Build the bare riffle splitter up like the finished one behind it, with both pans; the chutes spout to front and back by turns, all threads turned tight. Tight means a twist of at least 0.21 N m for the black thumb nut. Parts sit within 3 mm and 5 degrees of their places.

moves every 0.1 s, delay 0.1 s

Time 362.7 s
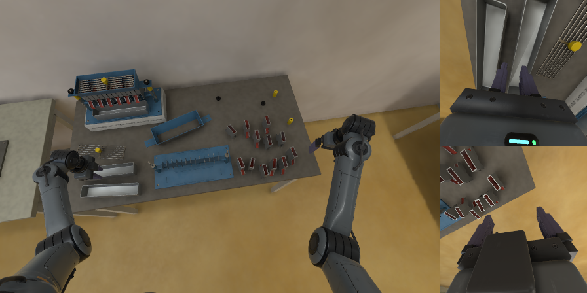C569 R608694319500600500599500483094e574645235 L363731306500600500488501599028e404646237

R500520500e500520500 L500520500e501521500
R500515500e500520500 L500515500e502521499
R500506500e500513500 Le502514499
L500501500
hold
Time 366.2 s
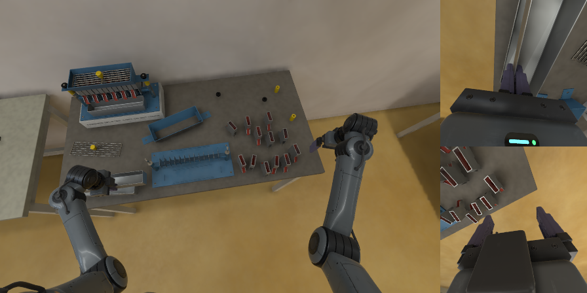C569 R605690317500600500599500483094e570642233 L386722287499600500487500599007e424652215

L554500502
L554499504
L554499505
L553500506
L553500507500499499500
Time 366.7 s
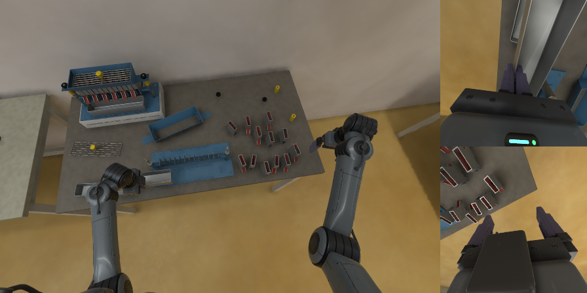C569 R604690317500600500599500483094e570642233 L416722288499600500487500599007e430652206

L553499509
L553501510
L552503510
L552506510
L552508511
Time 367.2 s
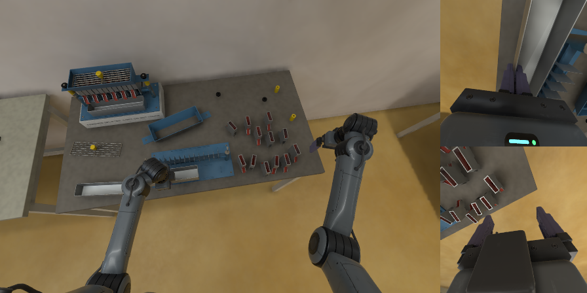C569 R604690317500600500599500483094e570642233 L446723293500600499486501599007e428652208

L548509511
L542510509
L528513506
L514515503
L504509501
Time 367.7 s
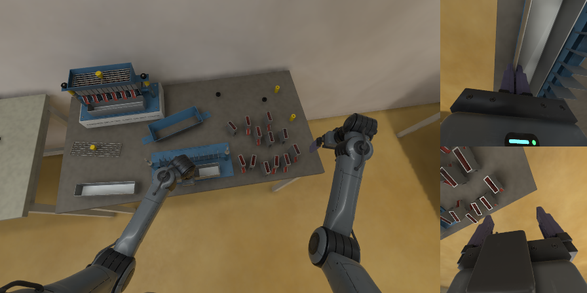C569 R604690317500600500599500483094e570642233 L468731298500600499486501599007e428652221

hold
L500499501
hold
L500500501
L499504505502499501500
L498509509
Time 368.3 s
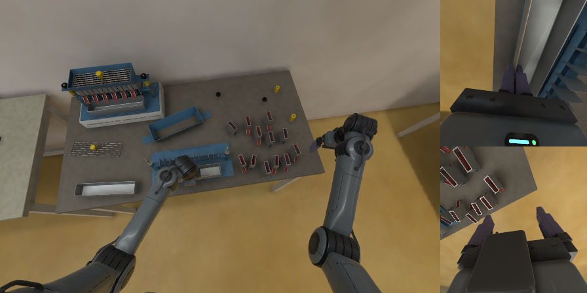C569 R604690317500600500599500483094e570642233 L468732298500600500486500599007e428652223

L498509508502500501500
L500506503
L500504500
L500503499
hold
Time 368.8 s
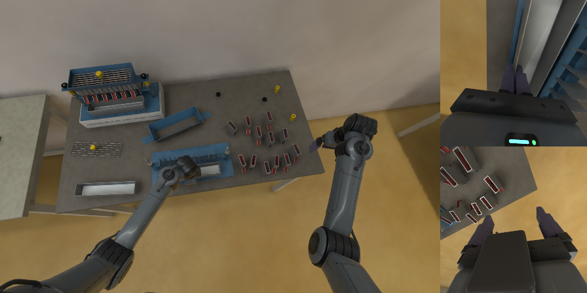C569 R604690317500600500599500483094e570642233 L467736300499600502485498599007e427652226

hold
hold
L500500500499500500510
hold
hold
L500500500
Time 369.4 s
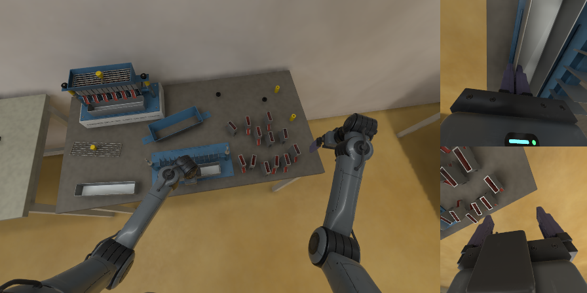C569 R604690317500600500599500483094e570642233 L467737300499600501485499599007e427652226

hold
hold
L500494500
L500484500
L498475500500500500511
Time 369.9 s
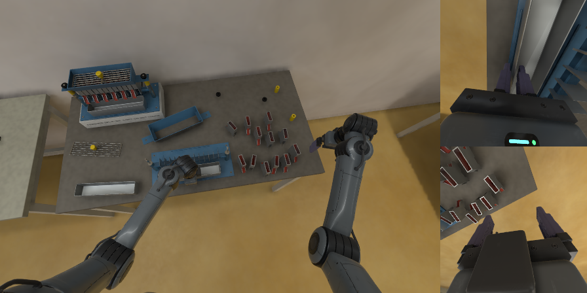C569 R604690317500600500599500483094e570642233 L467736300499600501485498599017e427652225

L494471500
L484475499500501500500
L470483498
L457489497500501500500
L452491496
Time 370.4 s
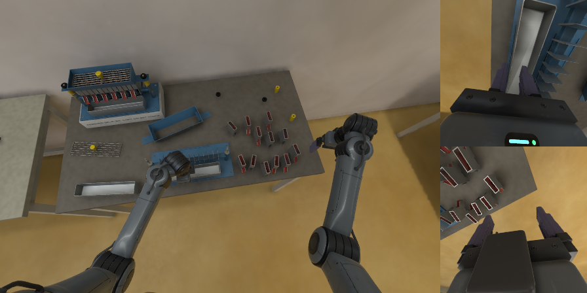C569 R604690317500600500599500483094e570642233 L458722300499600502486498599028e428652216

L451491497499502500500
L450490497
L450492497
L450496496500502501500
L450499497
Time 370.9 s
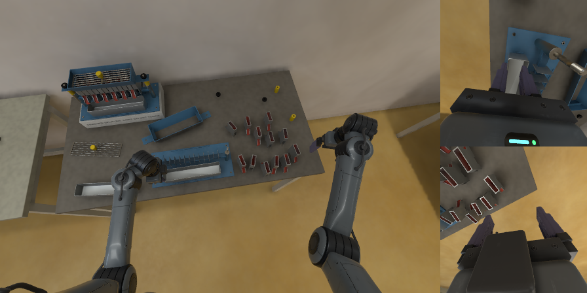C569 R604690317500600500599500483094e570642233 L430717298500600501489499599028e432652212

L449500497499501500500
L449501497499501500500
L450503497500502500500
L449505497
L449506497500501501500e483498510
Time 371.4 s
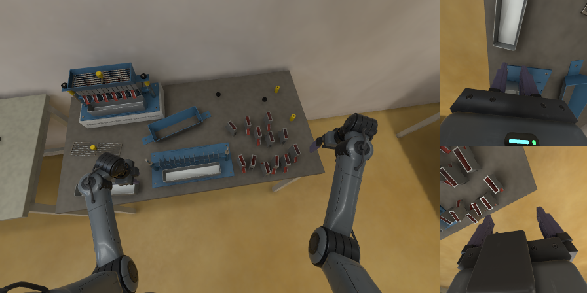C569 R605690317500600500599500483094e570642233 L405718297500600501492499600028e431652216

L450505498500502501500
L450505497499502500500
L452505497
L457506497500501500500
L469510497
